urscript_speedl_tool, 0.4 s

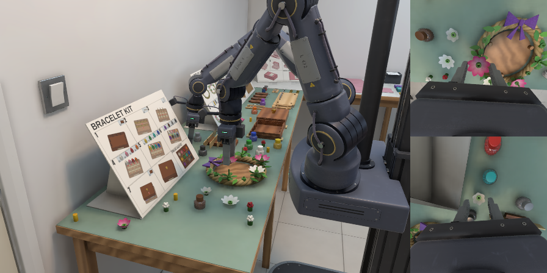R -62 491 1226, -14 99 0, 2 0 100, 41. L 74 447 955, 0 100 0, 34 0 94, 49. Base. Camera 549, 0 36 93, 100 1 0

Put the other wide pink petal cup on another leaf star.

speedl(in_tool([-0.009, -0.002, 0.058, 0.01, 0.00, -0.09]), a=5) # right
rq_move(161) # right
speedl(in_tool([-0.003, -0.001, 0.037, 0.00, 0.00, 0.00]), a=5) # left
rq_move(147) # left
set_base([0.000, 0.000, 0.000])
